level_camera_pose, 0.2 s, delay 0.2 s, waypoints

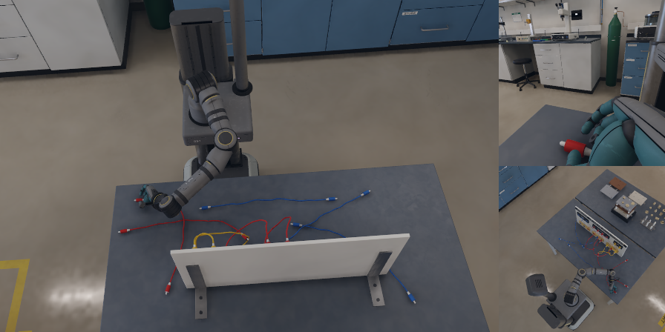R -481 1560 857, -73 68 -4, -5 0 100, 14, tips 14 20 90, 14 58 92, 5 36 63. Base. Camera 1574, -3 84 54, 100 3 0
R380890464427568496495500600014t500500500i500500500m500500500 B500500500

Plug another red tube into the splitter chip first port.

R380893464427569496494500600015i500501500m500500499 B500499500
